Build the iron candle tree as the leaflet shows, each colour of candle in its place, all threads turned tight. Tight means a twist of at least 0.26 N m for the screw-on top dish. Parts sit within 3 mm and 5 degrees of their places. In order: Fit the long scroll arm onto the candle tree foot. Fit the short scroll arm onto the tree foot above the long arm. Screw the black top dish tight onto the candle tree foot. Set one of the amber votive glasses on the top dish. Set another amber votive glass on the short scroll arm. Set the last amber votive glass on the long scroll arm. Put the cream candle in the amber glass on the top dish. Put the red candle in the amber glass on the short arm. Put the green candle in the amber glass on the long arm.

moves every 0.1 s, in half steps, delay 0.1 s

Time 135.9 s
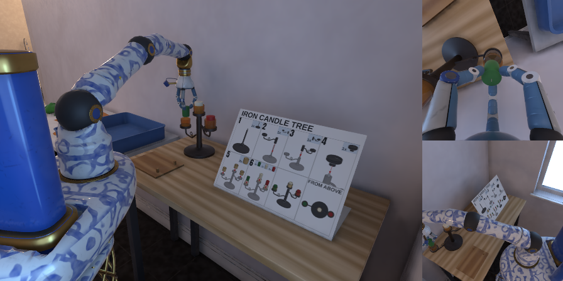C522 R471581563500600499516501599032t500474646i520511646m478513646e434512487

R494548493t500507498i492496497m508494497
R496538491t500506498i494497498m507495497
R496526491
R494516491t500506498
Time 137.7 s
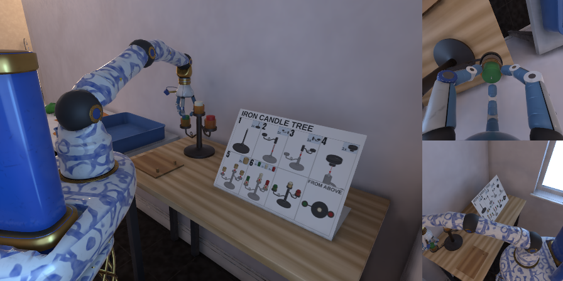C522 R471589563500600500516500599043t500469647i524514647m474515646e434514488

R487432470t500490500i511506500m491506500
R478420446t500486500i513507500m488507500
R469412423t500490500
R464410410
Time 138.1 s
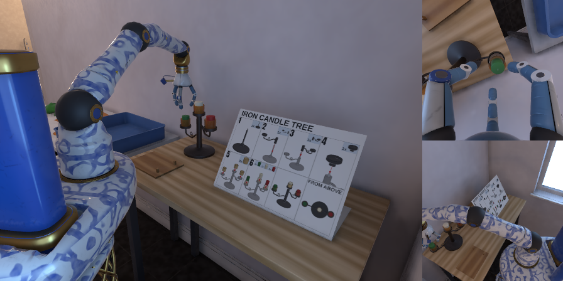C522 R468574556500600501516499599067t500457647i536520647m464521647e431501481

R464416410i502502500
R469436427
R475456444
R485478470
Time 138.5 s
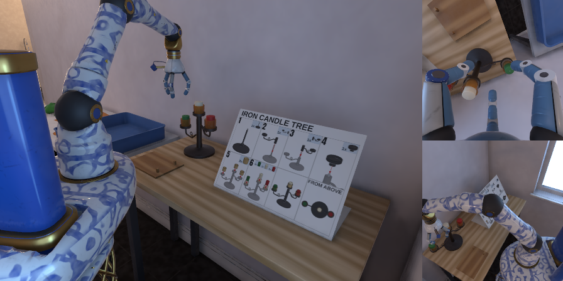C522 R462558540501600502516498599074t500455647i539523647m461523646e424481464

hold
R495502497
hold
hold
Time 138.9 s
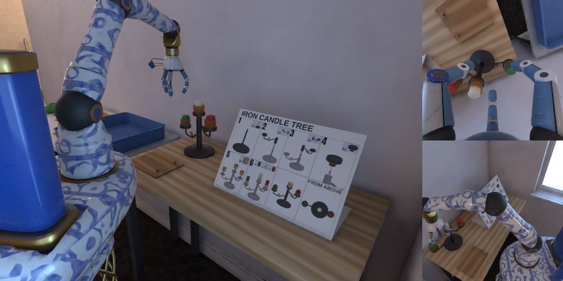C522 R461556537500600501516499599074t500455647i539523647m461523646e423479461

hold
hold
hold
hold
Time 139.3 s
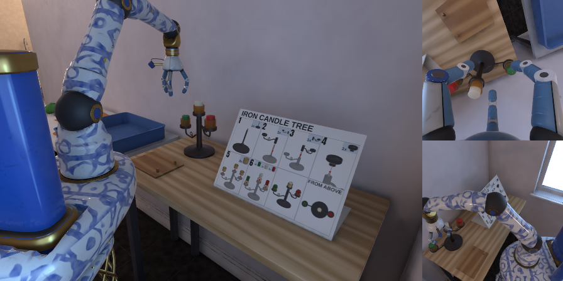C522 R461556537500600501516499599074t500455647i539523647m461523646e423479461

hold
hold
hold
hold
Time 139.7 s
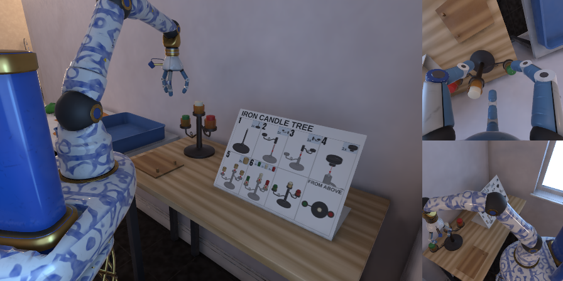C522 R461556537500600501516499599074t500455647i539523647m461523646e423479461

done
